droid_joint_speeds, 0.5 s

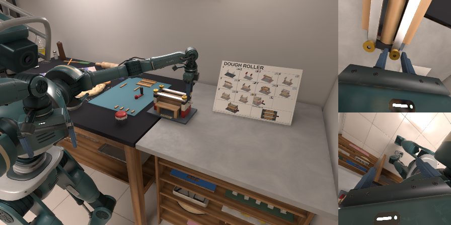R joints 153 40 -105 140 -37 77 -36, 199 -120 1133, 0 -1 -100, -84 -54 1, 110. L joints 90 48 -68 39 -108 104 157, 553 526 1043, 0 0 -100, 20 98 0, 36. Torso joints 402. Base. Camera 637 -556 1573, -15 84 -52, 98 18 0

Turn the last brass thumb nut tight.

[0.00, 0.00, 0.00, 0.00, 0.00, 0.00, 0.00, 0.00, 0.00, 0.00, 0.00, 0.00, 0.00, 0.00, 0.10, 1.00, 0.000, 0.000, 0.000, 0.000]
